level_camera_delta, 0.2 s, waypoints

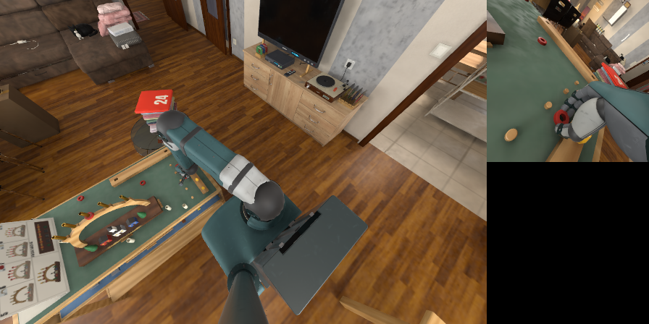R -365 930 434, 1 100 -1, -80 1 60, 25, tips 15 27 124, 24 68 126, 6 66 125. Base. Camera 1711, 0 87 50, 100 0 0

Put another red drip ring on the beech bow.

R501502500500500499485t501510498i499493499m500495498 B500500500
